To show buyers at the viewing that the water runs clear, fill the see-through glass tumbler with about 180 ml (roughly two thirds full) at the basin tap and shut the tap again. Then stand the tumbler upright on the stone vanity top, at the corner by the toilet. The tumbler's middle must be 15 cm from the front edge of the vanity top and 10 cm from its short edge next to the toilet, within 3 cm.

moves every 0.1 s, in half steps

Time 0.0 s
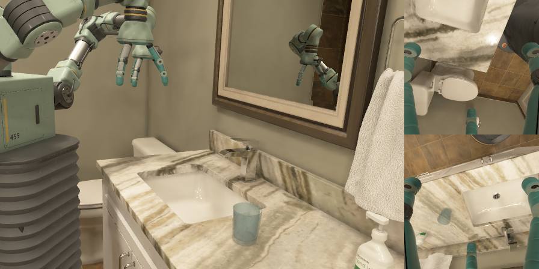C514 R453522495500600500529500596142t500418647i571541647m429541647e405490450 L444535598500600500471500404142t500582647i571459647m429459647e384486634

R497498498 L497498498
R497502498 L497502498
R497512498e503516504 L497512498e505514498
R497528498e503534504 L498528499e505530498
R497546498e503550502 L498544499e504548500
R497560498e505560498 L498558499e505556503
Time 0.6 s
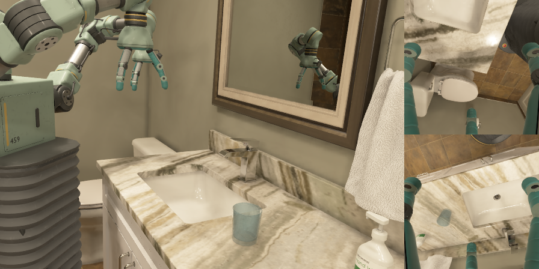C514 R453527495500600500529500596142t500418647i571541647m429541647e406494450 L444539598500600500471500404142t500582647i571459647m429459647e384490634

R497558498e503558499 L497556498e505556503
R497556498e503556499 L497554498e504554500
R496548500e503552504 L497548498e504552500
R496548500e503552504 L497546498e504550500
R497546498e503550504 L497544498e504550497
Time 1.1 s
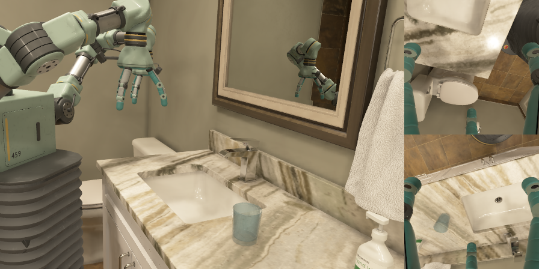C514 R453539495500600500529500596142t500418647i571541647m429541647e406506449 L444552598500600500471500404142t500582647i571459647m429459647e384502635

R497548498e502552505 L497546498e504550497
R497548498e502552505 L497548498e504550497
R497546498e502552505 L497546498e504550497
R497542498e499548506 L496542500e502548497
R497530498e496540511 L496530500e501540494
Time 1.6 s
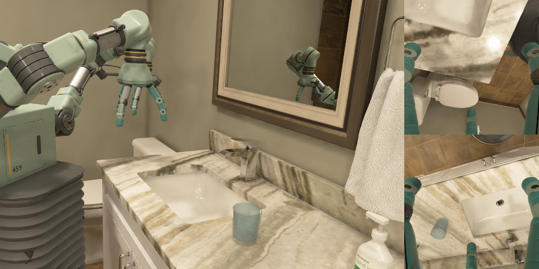C514 R453550495500600500529500596142t500418647i571541647m429541647e406517449 L444562598500600500471500404142t500582647i571459647m429459647e384513635

hold
hold
R497498498
hold
hold
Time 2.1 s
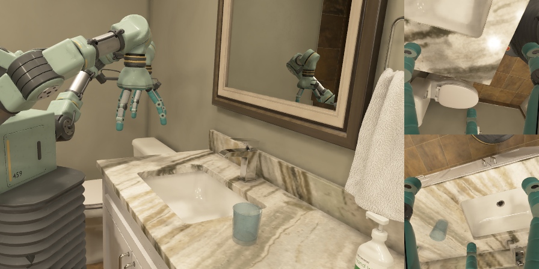C514 R453552495500600500529500596142t500418647i571541647m429541647e405519450 L444564598500600500471500404142t500582647i571459647m429459647e384516634

hold
R493500492
R489498483 L498498499
R483498465
R478498449
